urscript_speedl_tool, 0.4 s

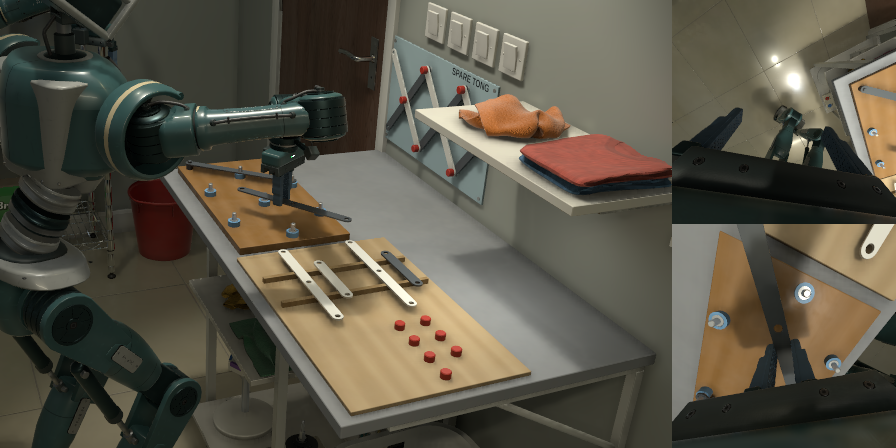R -69 785 1823, 0 100 0, -49 -1 -87, 21. L -561 609 2118, 0 100 0, 96 0 -27, 110. Base. Camera 862, 3 42 91, 100 -7 0

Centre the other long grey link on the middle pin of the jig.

speedl(in_tool([-0.207, -0.102, 0.003, 0.01, -0.01, -0.51]), a=5) # right
rq_move(255) # right
speedl(in_tool([0.000, 0.000, 0.000, 0.00, 0.00, 0.00]), a=5) # left
rq_move(0) # left
set_base([0.000, 0.000, 0.000])
